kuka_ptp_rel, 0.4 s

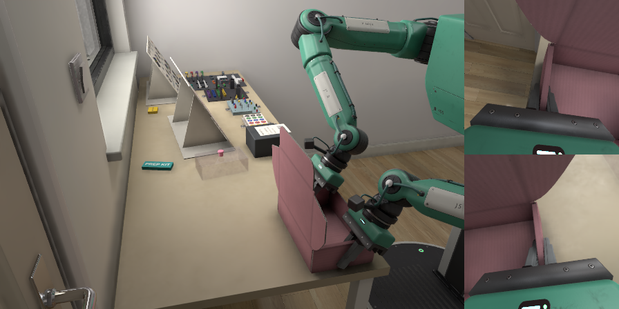R joints 100 8 -128 106 50 -63 115, 581 2 31, 58 -1 -82, 2 -100 3, 10. L joints 67 52 -91 118 36 -70 76, 580 227 22, 54 1 -84, 0 -100 -1, 9. Torso joints 591. Base. Camera 930 758 625, -17 -86 -48, -98 21 -3

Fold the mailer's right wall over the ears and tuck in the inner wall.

R: PTP_REL {A1 -2.34, A2 1.12, A3 1.81, A4 -0.51, A5 -1.42, A6 -1.59, A7 -1.48}
R: GRIP(7.9)
L: PTP_REL {A1 0.35, A2 -0.06, A3 0.07, A4 0.22, A5 0.42, A6 -0.58, A7 -0.20}
L: GRIP(7.9)
SET_torso({t1 -3.1})
